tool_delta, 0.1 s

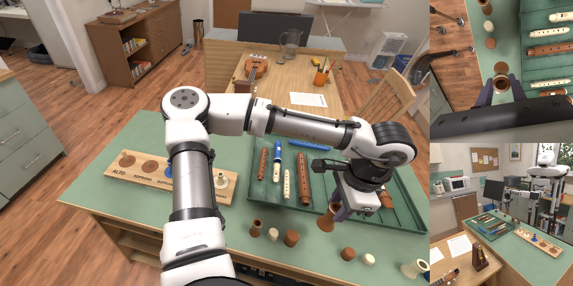R 301 479 265, 0 100 0, 13 0 99, 34. Base. Camera 651, 0 69 73, 100 0 0

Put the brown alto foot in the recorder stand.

R552516497500500487466
